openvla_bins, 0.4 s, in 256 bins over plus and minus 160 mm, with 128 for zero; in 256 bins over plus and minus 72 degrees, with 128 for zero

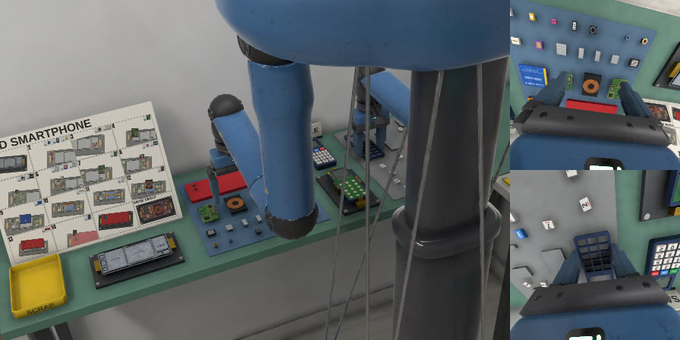R 313 -61 1764, 9 82 57, -93 27 -23, 57. L -44 51 1554, 9 82 57, -94 26 -23, 94. Base. Camera 1006, -9 -82 -57

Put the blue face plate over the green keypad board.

125 114 114 128 128 128 127 128 128 128 128 128 128 255 128 128 128
